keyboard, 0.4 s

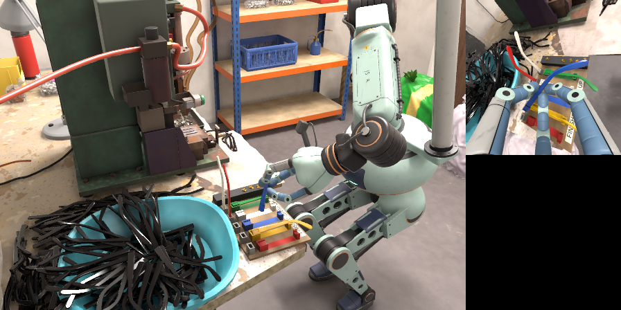R 68 489 728, -72 59 36, 68 71 20, 9, tips 0 -17 148, 9 5 146, -9 5 147. Base. Camera 593, -1 49 87, 100 3 0

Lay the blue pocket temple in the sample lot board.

> d4 f15 w2 k21 e23 l9 x3
